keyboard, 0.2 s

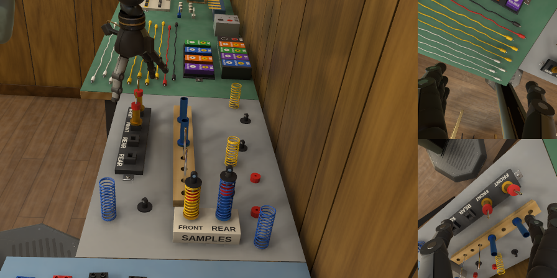R -143 486 956, 2 100 4, 52 -4 85, 123, tips 0 -69 147, 23 96 135, 0 71 148, -23 96 135. L -220 372 1343, 0 100 0, 37 0 -93, 126, tips 0 76 145, 23 -74 147, 0 -74 147, -23 -74 147. Base. Camera 1451, 5 55 83, 100 -8 0

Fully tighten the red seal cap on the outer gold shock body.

R> z3 index 0 2 -2 ring 0 2 -2
